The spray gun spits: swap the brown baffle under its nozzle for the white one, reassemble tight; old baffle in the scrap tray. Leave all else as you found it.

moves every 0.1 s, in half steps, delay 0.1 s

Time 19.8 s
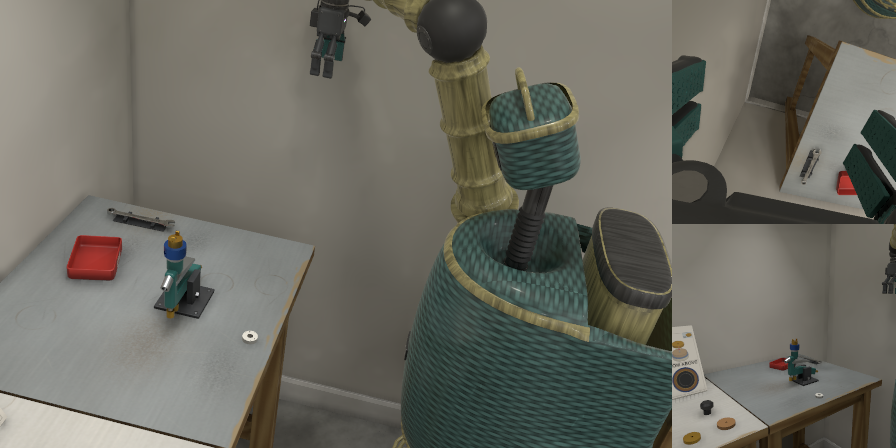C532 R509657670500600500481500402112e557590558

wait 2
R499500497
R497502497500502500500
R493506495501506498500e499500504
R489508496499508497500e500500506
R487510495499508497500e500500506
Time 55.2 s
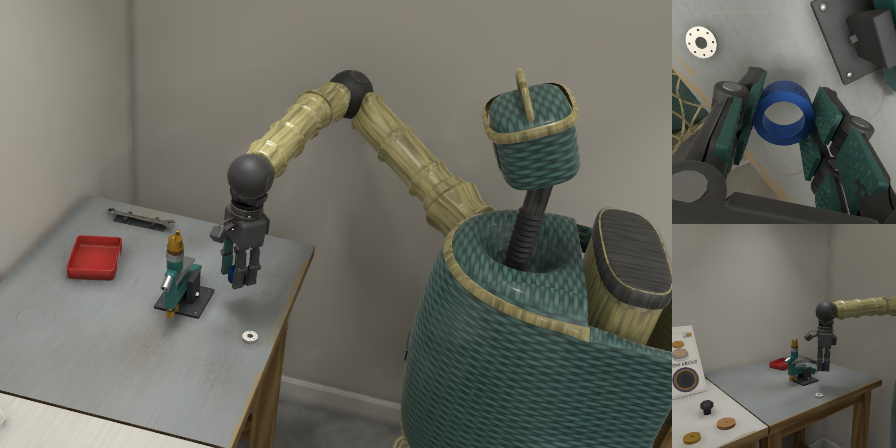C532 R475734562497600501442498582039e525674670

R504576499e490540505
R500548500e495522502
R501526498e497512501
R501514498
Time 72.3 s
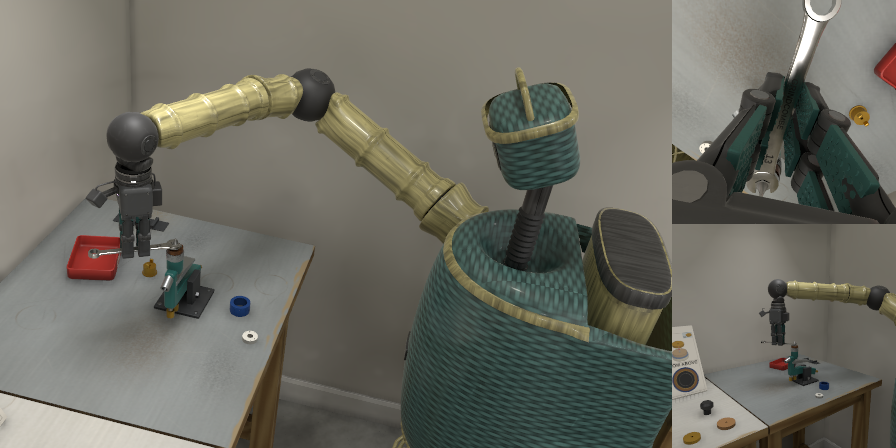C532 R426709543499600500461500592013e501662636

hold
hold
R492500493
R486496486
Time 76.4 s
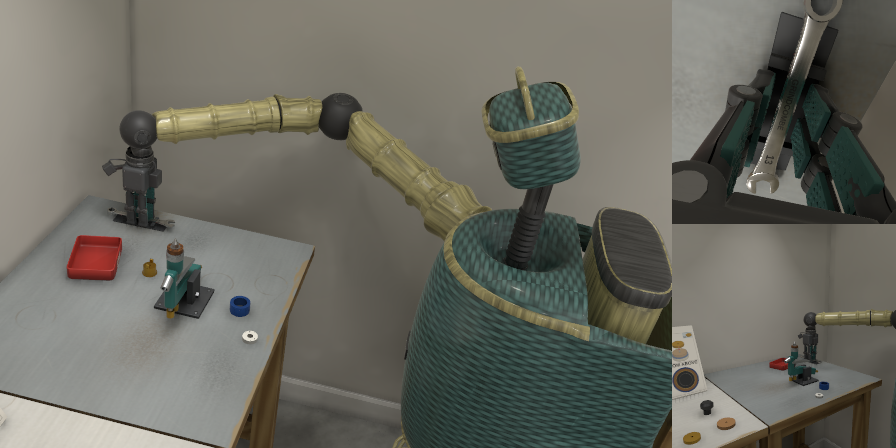C532 R408752636500600500519500598026e522688672

R500458500
R503436492500504500500e501480496
R509428480500514500500
R514436467501536498500
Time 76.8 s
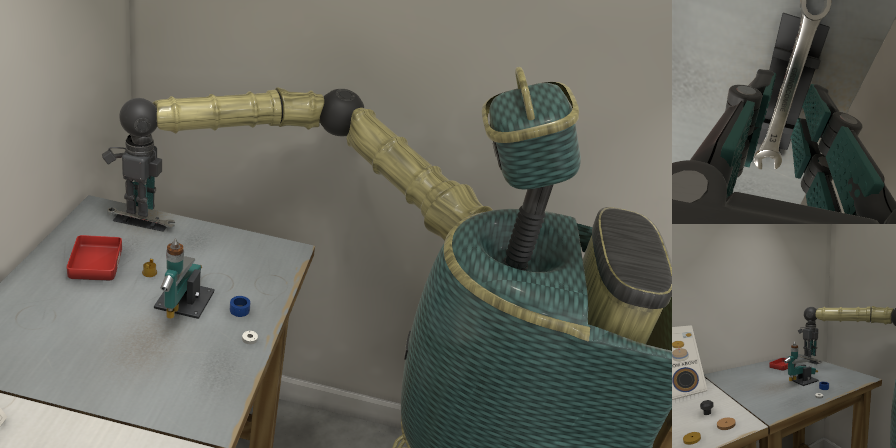C532 R408743635500600500521500598026e522685672

R518446456501566498500e503462491
R523456449500586500500e503468492
R522464451500592500500e503470492
R521468454500594500500e503472492
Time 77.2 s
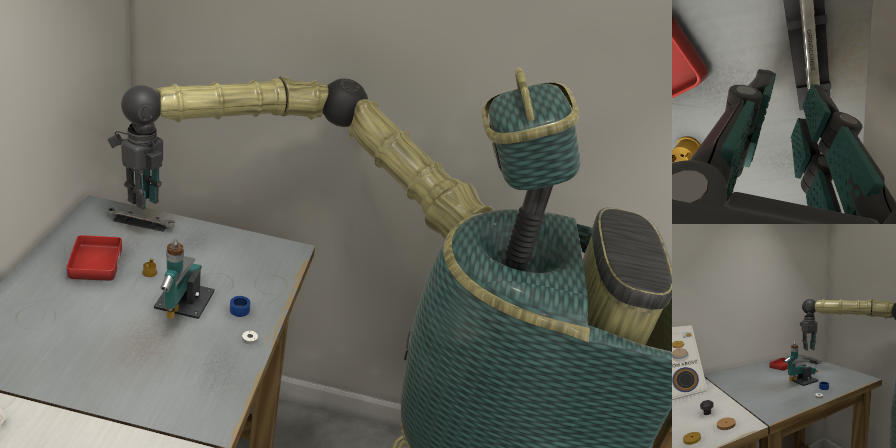C532 R412732626500600500566500575026e523678670

R521470454500596500500e501474492
R521470454500594500500e502470490
R521472454500594500500e502466488
R519472454500594500500e501466485
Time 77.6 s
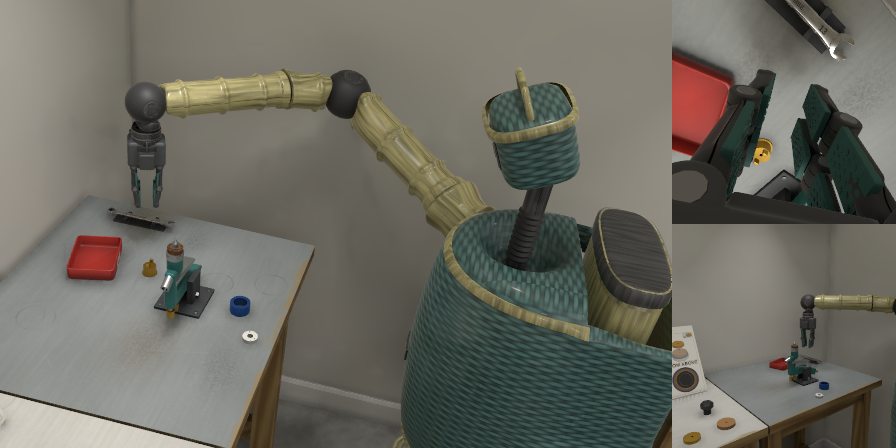C532 R416725616500600500599500515026e524671668

R521472452500594500500e501466485
R521470452500594500500e502464484
R521470454500594500500e502460482
R521472454500594500500e502462482
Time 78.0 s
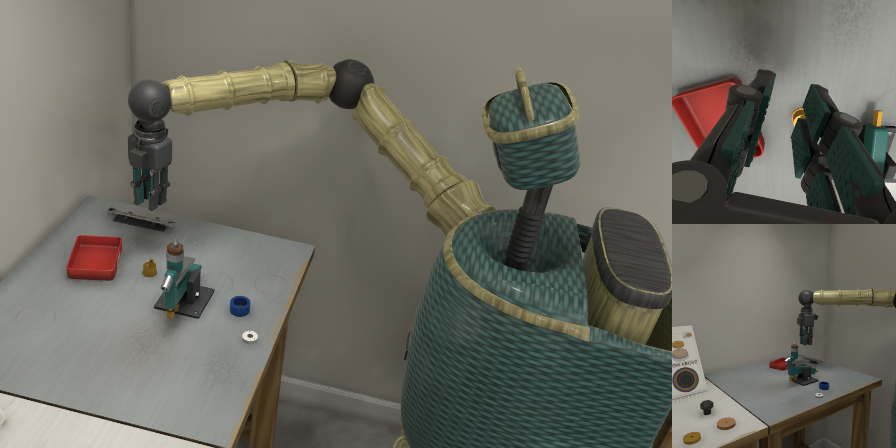C532 R420719606499600500585501448026e524664665

R521472452500596500500e503460480
R521470452500598500500e504458478
R521468452500598500500e504456476
R522470451500598500500e505454474
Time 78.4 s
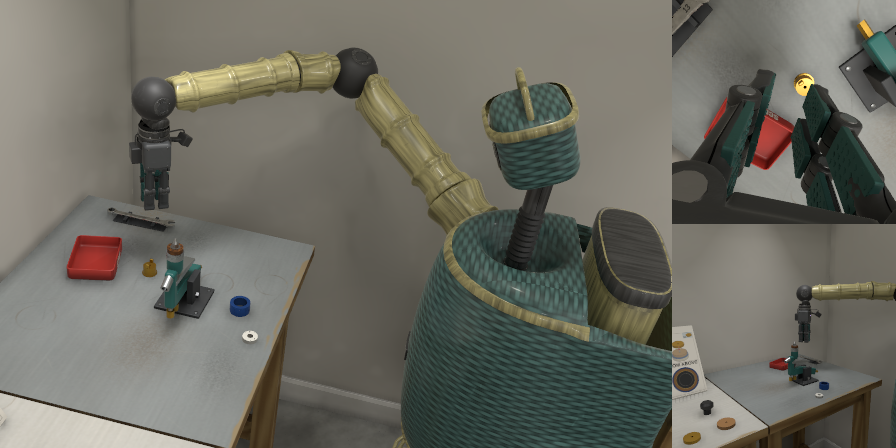C532 R425713596500600500530501405026e525655661

R522472451500598500500e506452470
R520470452500600500500e509450469
R521470452500600500500e510450467
R521470452500598500500e512448466
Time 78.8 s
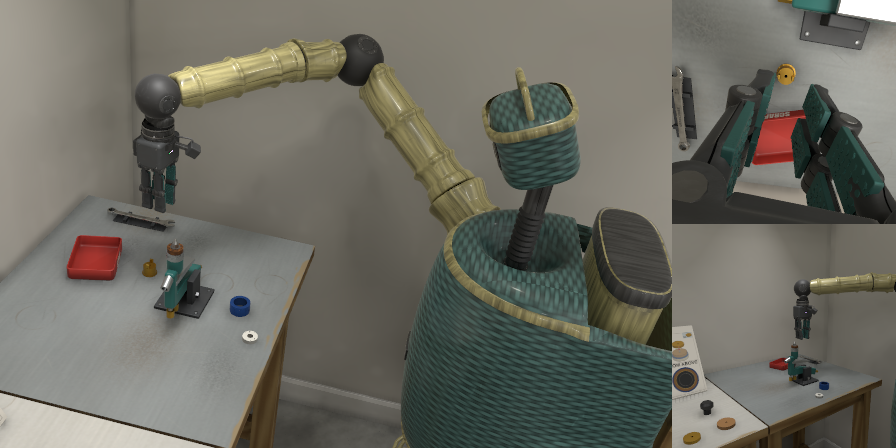C532 R429707585500600500459500409026e526645655

R522472451499598502500e514446462
R523472449499600502500e516442457
R524474447500602500500e516440450
R524476447500604500500e517440447
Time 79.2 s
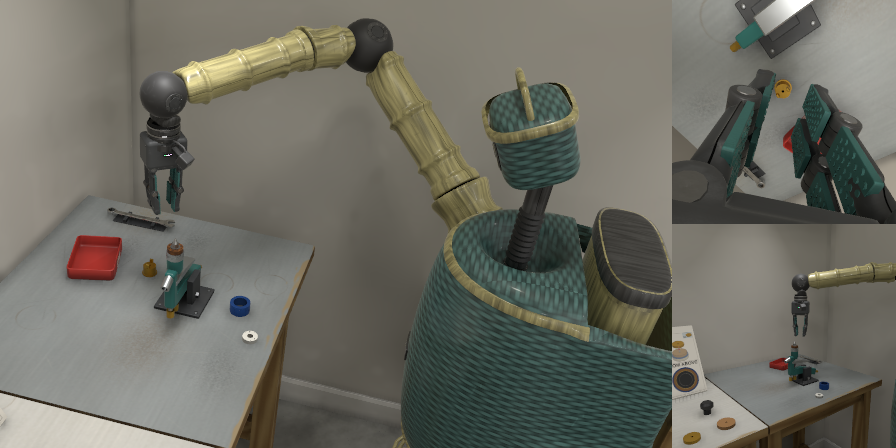C532 R434701574500600500408500460026e529633646

R524478445500604500500e519438443
R524482445500604500500e521438437
R524486445500602500500e525438432
R522496451500580500500e526440429
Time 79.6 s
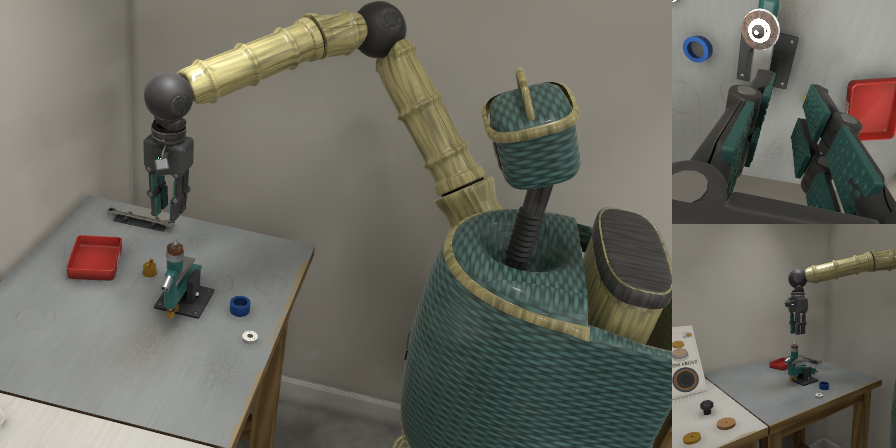C532 R439697563500600500406500535026e533619634

R519504460502554501500e525446430
R517508466502540501500e519458441
R517512466500538500500e526450422
R511526474500528500500e524452415
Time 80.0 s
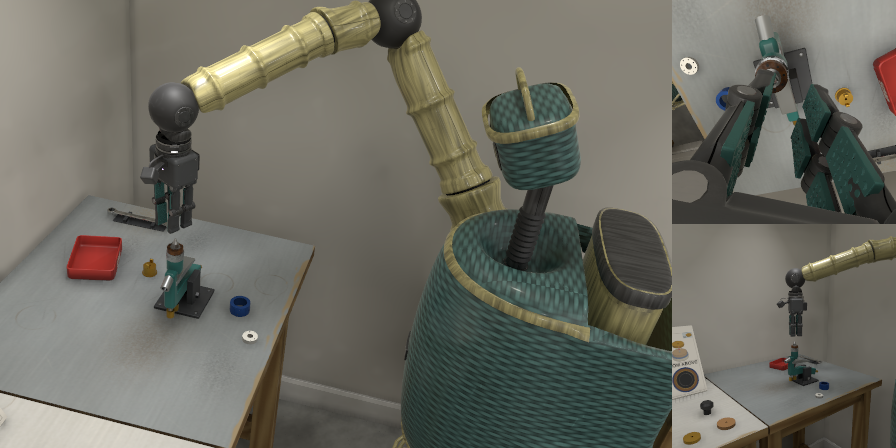C532 R443698554500600500428500570026e538608619

R506540483499514502500e511472434
R502544494500506500500e502490460
R501532503e499494474
R500516500e501494479
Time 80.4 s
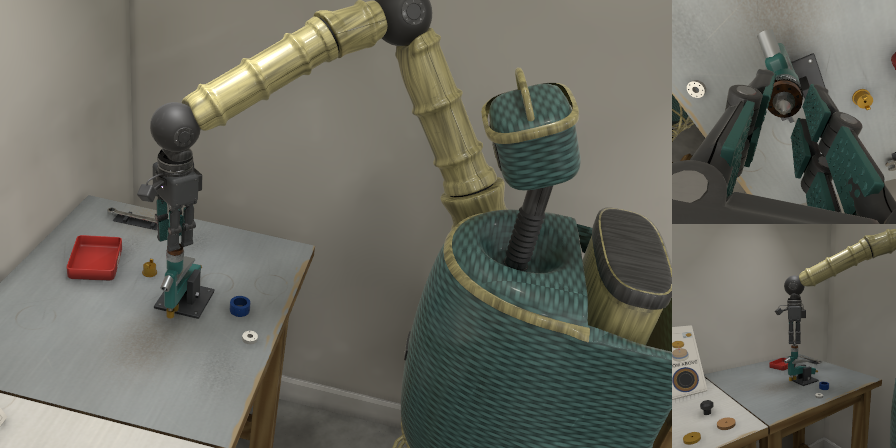C532 R444706551500600500437500577026e540601605

R501508496e505492481
Re504494484
hold
hold
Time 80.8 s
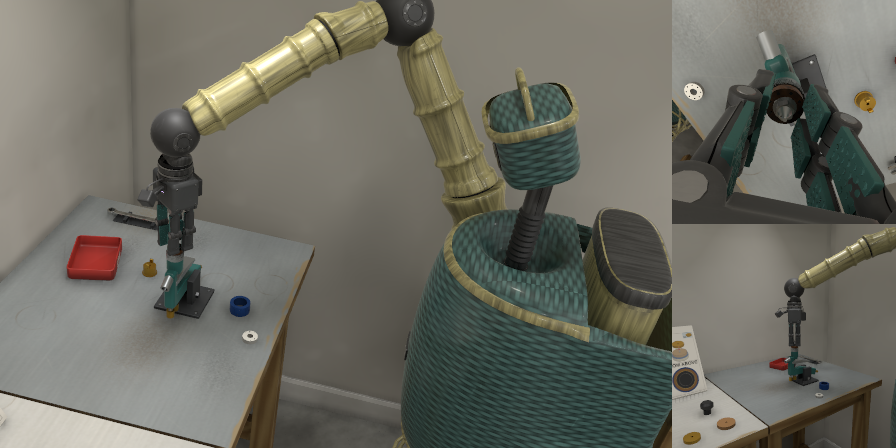C532 R444707551500600500436500577026e541600601

R500500500500500500474
hold
hold
hold
R501500498500498500500
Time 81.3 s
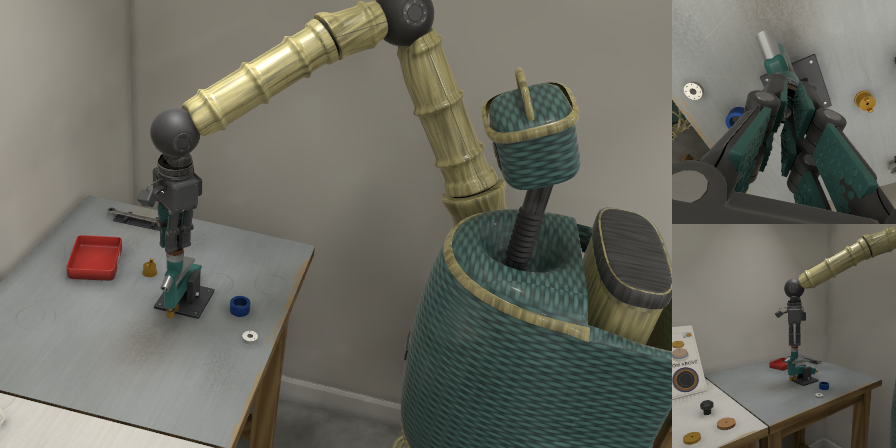C532 R444708551500600500436500577008e541600601

R501498498500468500500
R501498498498426499500e482526555
R501498498498402499500e475538576
R500498500498394499500
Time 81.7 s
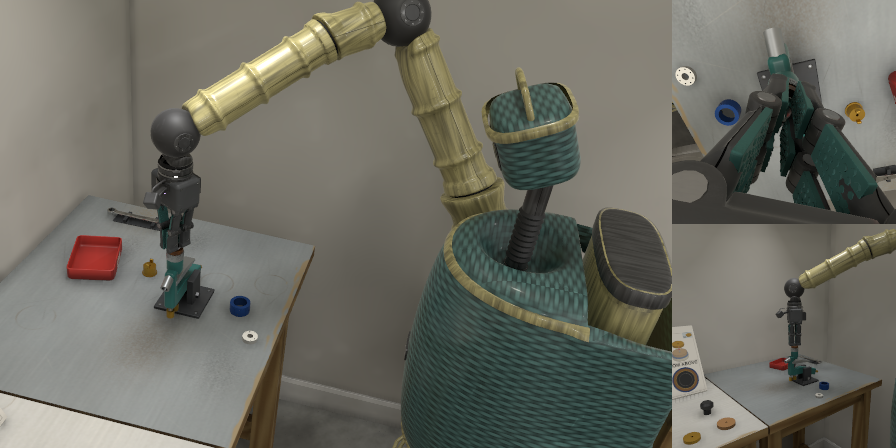C532 R444708551500600501419500558007e539602605

R501498498498394499500e471548575
R501498498499394497500
R501496498499394497500e470552564
R501496498498394499500
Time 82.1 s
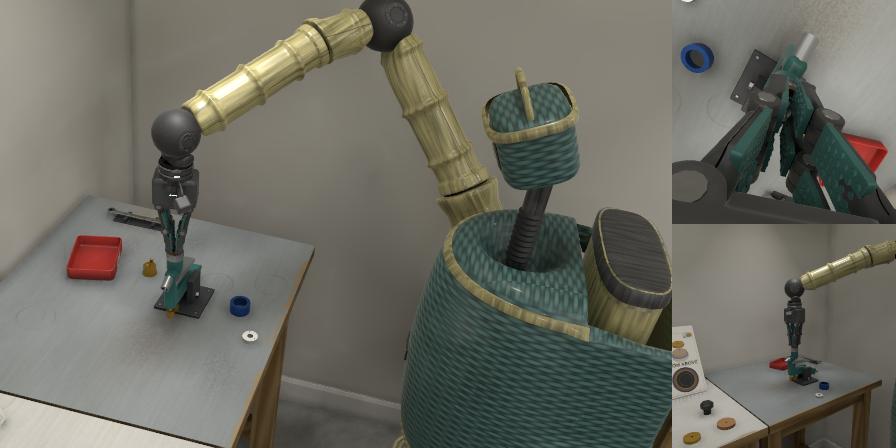C532 R444708551500600501401500484007e534611620

R501496498496394499500e472552554
R501496498499394497500e472554549
R501496498499394497500
R501496498498394499500e476550538
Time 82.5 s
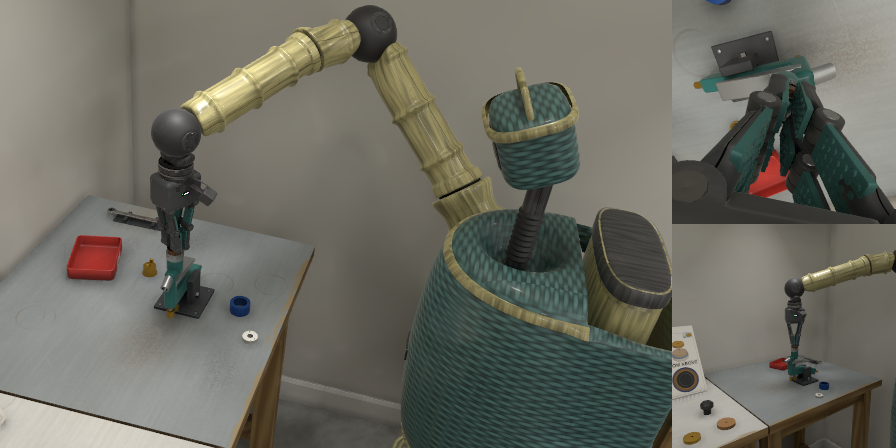C532 R444708551500600501441500419006e528622631

R501494498498394499500
R501494498499394497500e478548532
R501494498499394497500
R501494498498396499500e480546527
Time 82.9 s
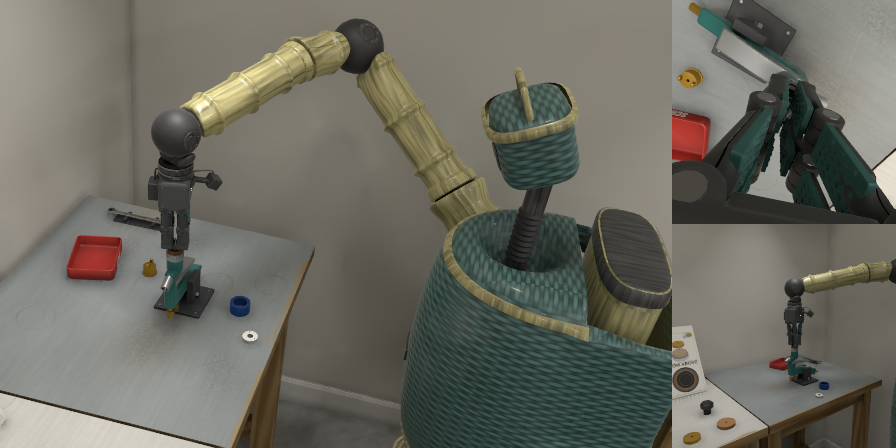C532 R444708551500600501516501401006e523632639

R501494498498394499500
R501494498498394499500e482544521
R501492498498394499500
R501492498498394499500e481540517
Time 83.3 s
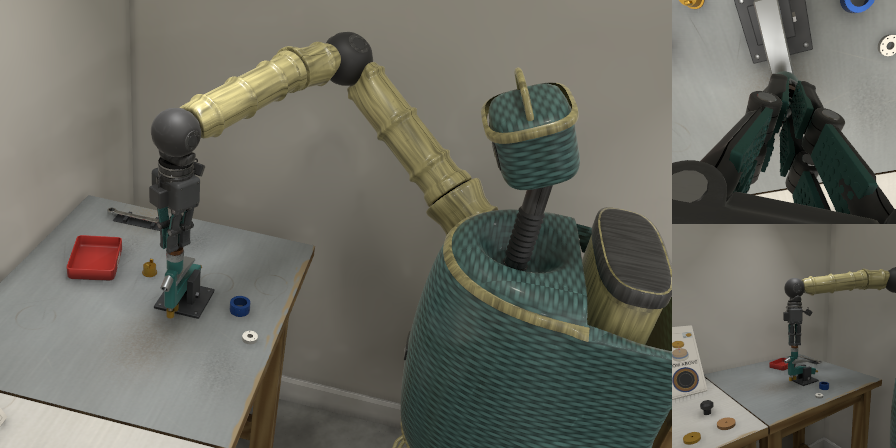C532 R444708551500600500581500442006e519642644

R501492498500394500500e482540515
R501492498500396500500e483538513
R501492498499394497500e484536509
R501492498499394497500e485534507
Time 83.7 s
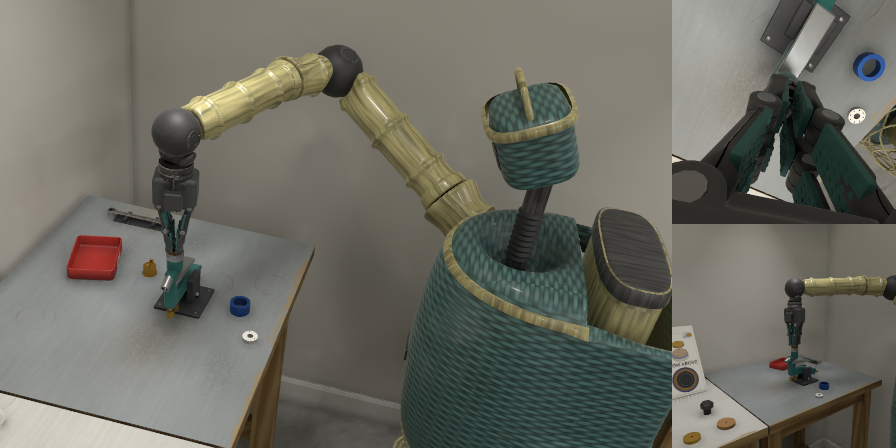C532 R444708551500600500599500515006e515651647

R501490498500394500500e487534508
R501490498500394500500e487534508
R500490500498394499500e489530507
R500490500498394499500e490528505
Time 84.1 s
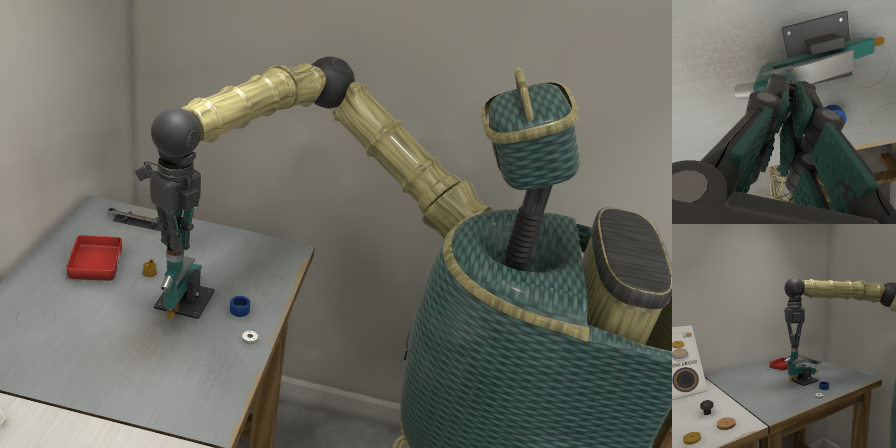C532 R444708551500600501559499581006e512658649

R500490500498394499500e488528504
R500490500500394500500e489526502
R500490500500394500500e489528502
R500488500500396500500e489526500
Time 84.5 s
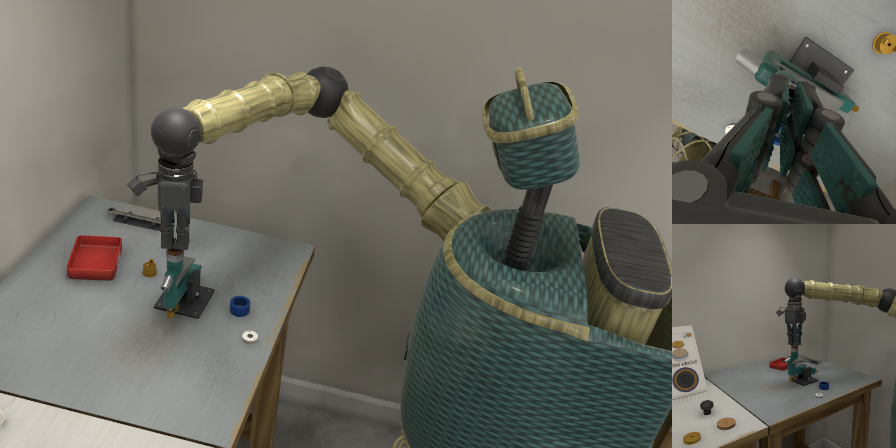C532 R444708551500600500484500599006e509665650

R500488500500426500500e494516500
R500488500500468500500
hold
hold
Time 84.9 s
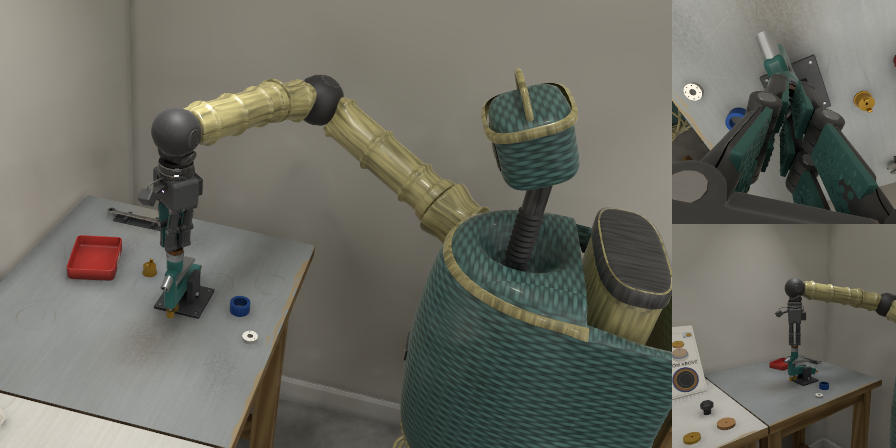C532 R444708551500600500436500577006e508670650

R500494500500500500515
R500498500500508500500
R500502500500544500500
R501506498500584500500e507480498
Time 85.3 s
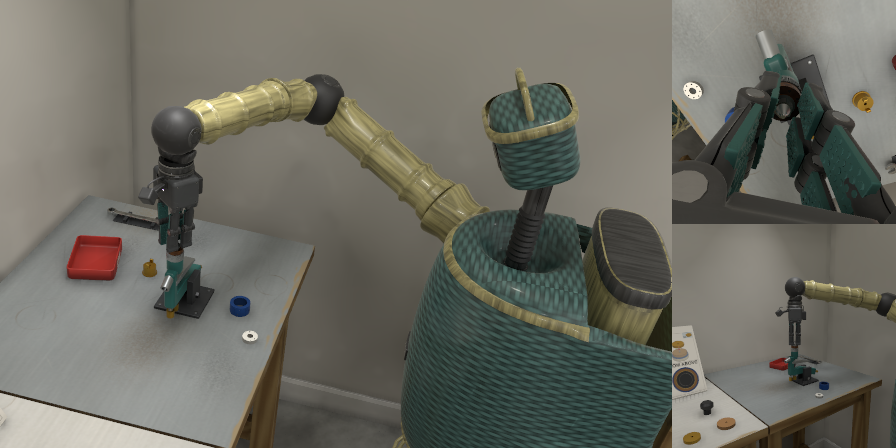C532 R444707552500600500438500578022e508669650

R501500498500602500500
R503500499500606500500e511472498
R501500498501606503500e511472498
R501500498501606503500
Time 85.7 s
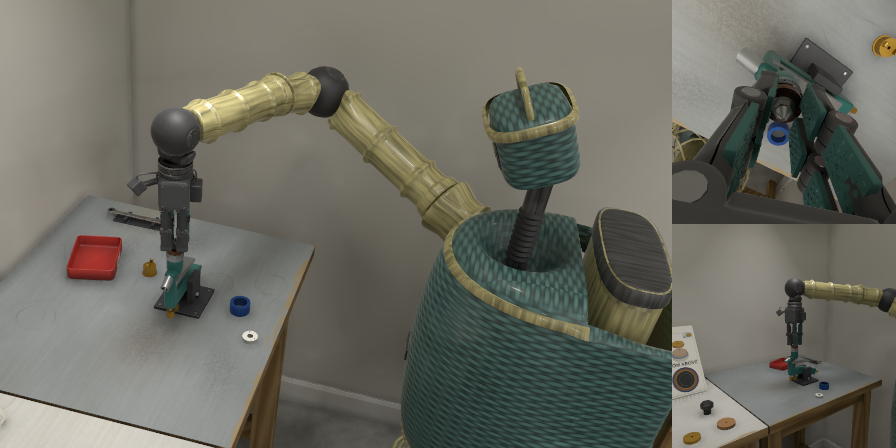C532 R444707551500600500501500600022e510664650

R500498500500606500500e513468494
R501498498500606500500
R500500500500604500500e513468494
R501498498499604502500e513468494
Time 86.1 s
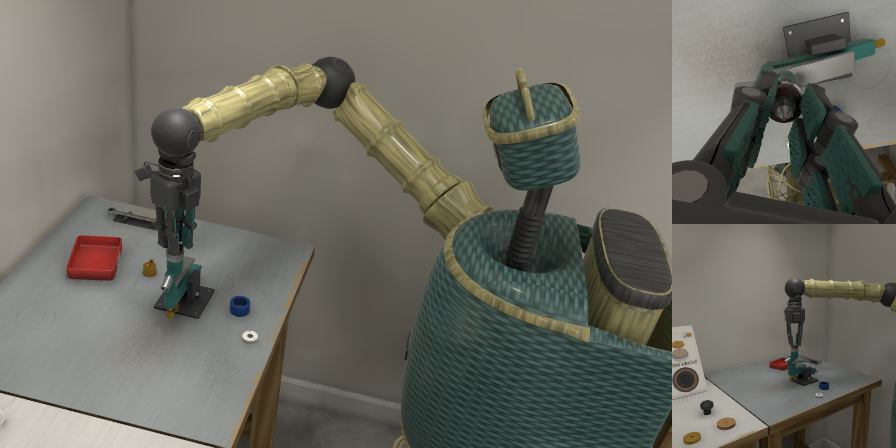C532 R444708551500600500572500570022e513657648

R501498498499606502500
R500500500502606501500e515464488
R501498498502606501500
R501500498500606500500e516464486
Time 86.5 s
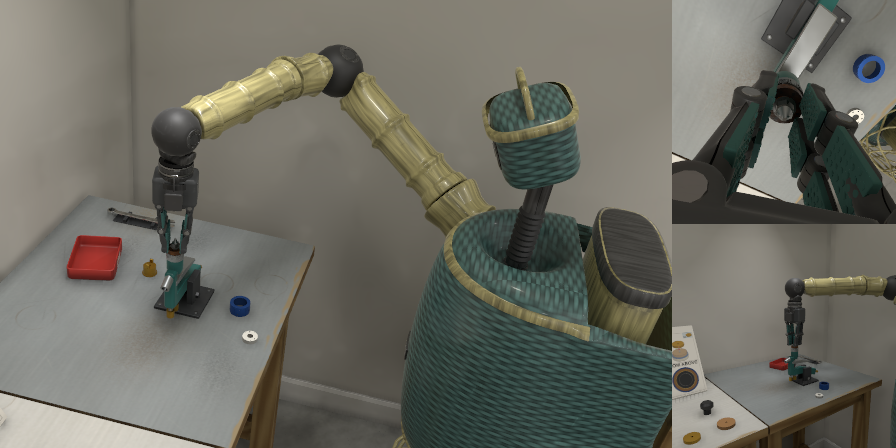C532 R444708551500600500600500499022e516649647

R500498500500606500500
R499498502500606500500e518462485
R501498498501604503500e519462483
R501500498501606503500
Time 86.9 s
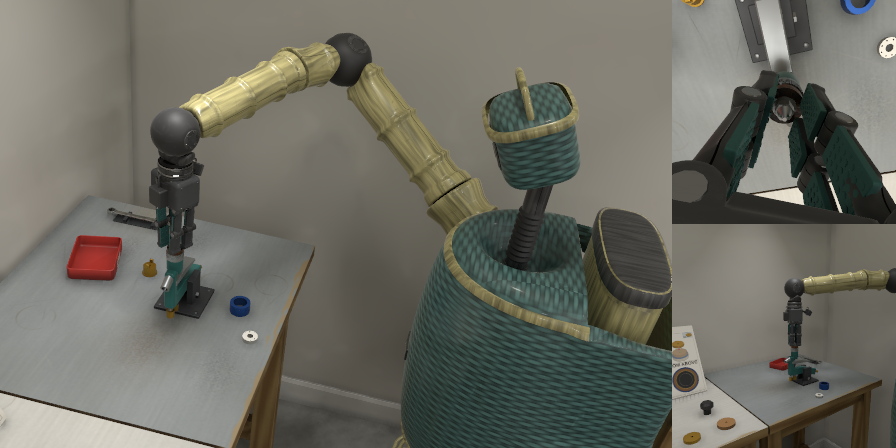C532 R444707551500600500570500428022e519640643

R501498498500606500500e519456477
R500498500500606500500
R500500500502606501500e521456471
R501498498502606501500
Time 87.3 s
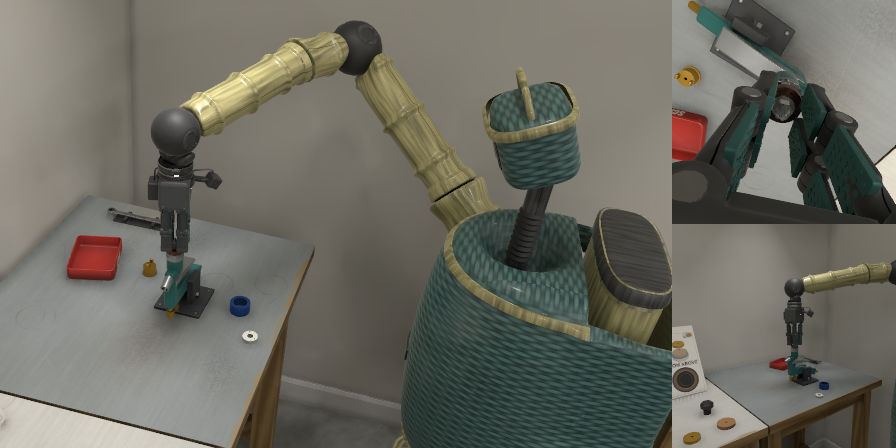C532 R444707551500600500499500400022e524631638

R500498500499604502500e524456468
R500498500499606502500e525456466
R502500501500606500500
R500498500502606501500e526450452
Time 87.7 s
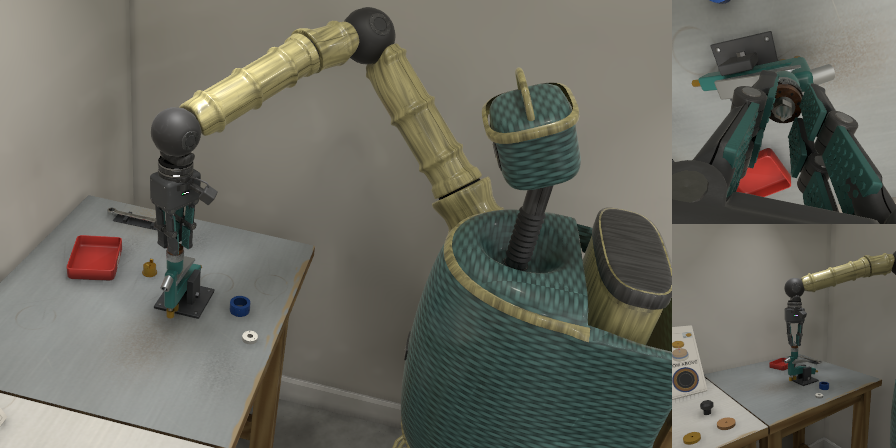C532 R444707551500600500428500430022e528621631

R501498498502606501500
R501500498502604501500e526454446
R500500500501604503500
R500498500501606503500e529456438
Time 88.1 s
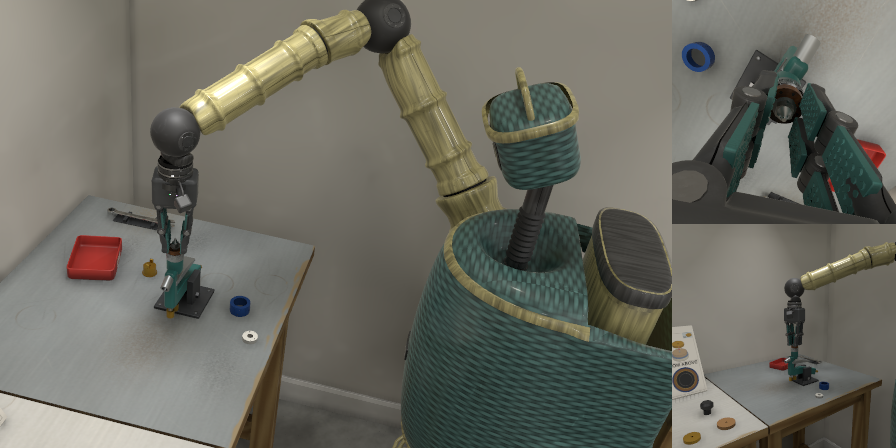C532 R444707551500600500400500501022e534611619

R501498498500606500500
R500500500500598500500e525464432
R500500500502562501500
hold
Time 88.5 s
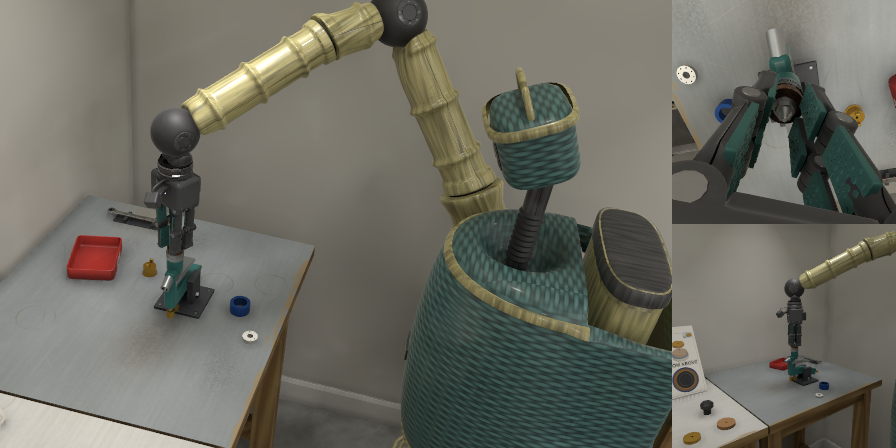C532 R444707551500600500429501570022e539602605

R499498502500504500500
R499500502
hold
hold
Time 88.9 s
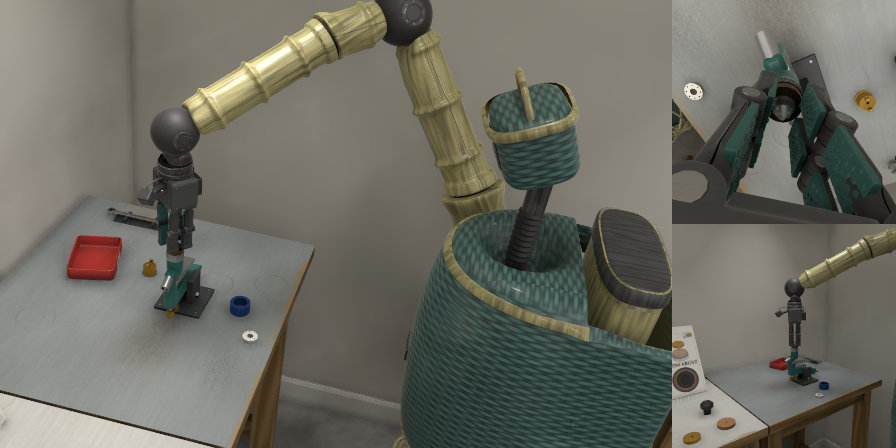C532 R444707551500600500437500577022e540601603

hold
R500500500500498500479
hold
hold
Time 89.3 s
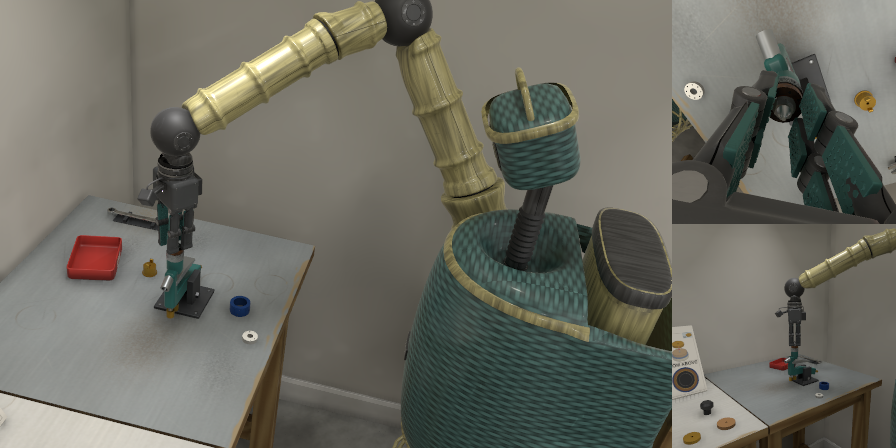C532 R444707551500600500436500577022e540601603

hold
hold
hold
R501498498500478500500
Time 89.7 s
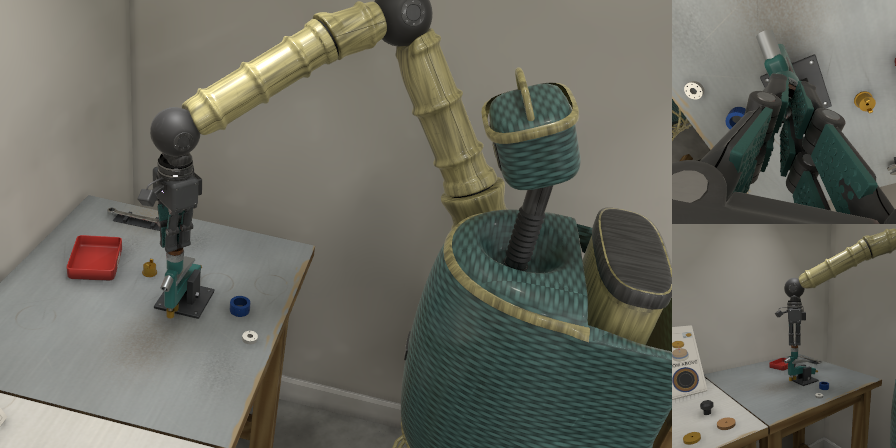C532 R444707551500600500436500577007e540601603

R501498498500436500500e484524550
R501498498498404499500
R500498500498394499500e470546576
R501498498498394499500
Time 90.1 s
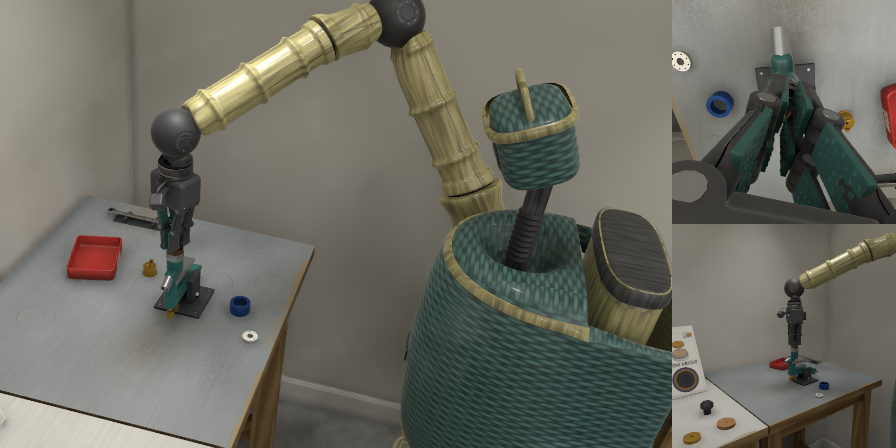C532 R444707551500600501411500545007e538605611

R501498498498394499500e471550568
R501498498499394497500
R501496498499394497500e471554557
R501496498499396497500
